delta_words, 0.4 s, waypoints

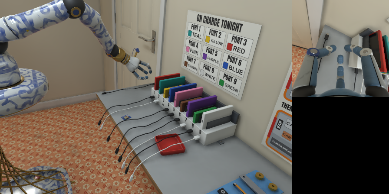R 26 485 1188, 77 60 24, 34 -6 -94, 26, tips 0 -21 146, 18 10 146, -18 11 146. Base. Camera 1367, 2 47 88, 100 -4 0

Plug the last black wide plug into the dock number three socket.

R down 5 away 30 tipaway 38 cw 30 tipleft 19 close 1t500500500i500500500m500500500 B500500500
